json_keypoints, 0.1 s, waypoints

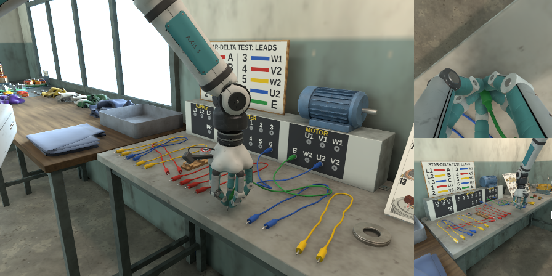R 617 -89 29, 0 0 -100, 95 31 0, 10, tips 0 -10 142, 10 -3 146, 10 10 144, -10 10 144, -10 -3 145. Camera 290 -667 403, 40 86 -31, 91 -42 -1
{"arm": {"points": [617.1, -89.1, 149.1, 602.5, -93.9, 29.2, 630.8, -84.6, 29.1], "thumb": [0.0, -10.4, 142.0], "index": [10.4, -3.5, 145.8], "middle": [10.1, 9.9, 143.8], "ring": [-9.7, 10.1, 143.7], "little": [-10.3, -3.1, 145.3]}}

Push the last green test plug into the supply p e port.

{"arm": {"points": [621.4, -87.9, 178.9, 608.4, -92.2, 58.9, 633.4, -84.0, 58.8], "thumb": [0.0, 4.6, 131.0], "index": [-21.6, 7.7, 117.4], "middle": [-8.9, -12.1, 121.8], "ring": [9.3, -11.9, 121.7], "little": [20.7, 6.9, 118.3]}}
